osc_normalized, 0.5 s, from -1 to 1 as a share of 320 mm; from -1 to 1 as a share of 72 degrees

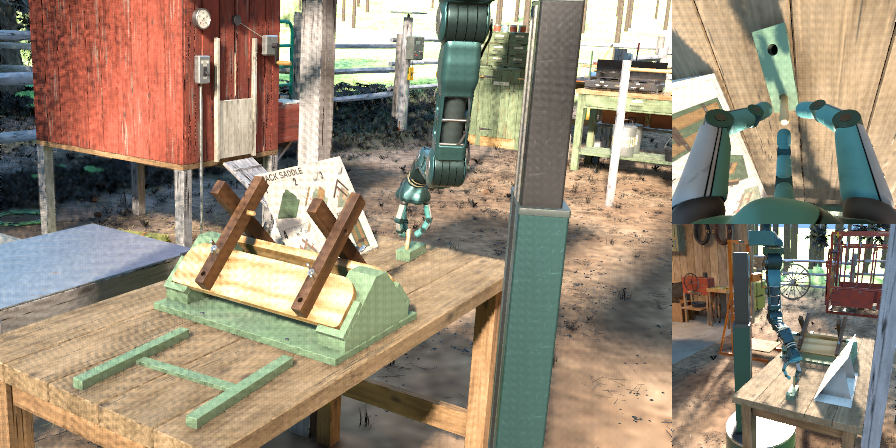R 189 -416 73, 7 -10 -99, -45 88 -12, 34, tips 0 -25 153, 22 13 152, -22 13 152. Base. Camera 88 1793 641, 14 -96 -25, -99 -15 4

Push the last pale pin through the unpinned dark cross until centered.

[0.000, 0.000, 0.000, 0.000, 0.000, 0.000, 0.87, 0.000, 0.034, -0.001, -0.028, -0.016, -0.001, 0.028, -0.017, -0.001, 0.000, 0.000, 0.000]
